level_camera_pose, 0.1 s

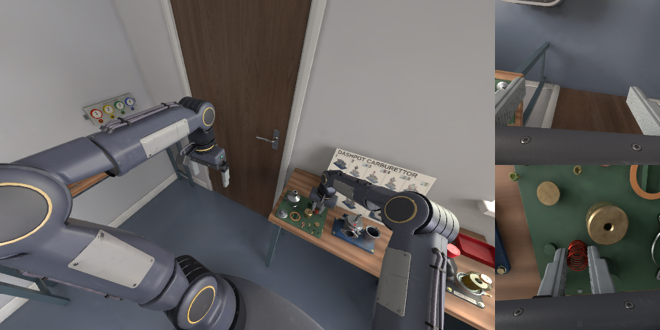R 339 710 443, 0 100 0, -86 0 51, 21. L -124 403 376, 0 100 0, -90 0 44, 110. Base. Camera 741, 0 68 73, 100 0 0
R585677361500600500414500551021 L469601344500600500410500544110 B500500500

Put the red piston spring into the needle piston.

R586672360500600500414500551020
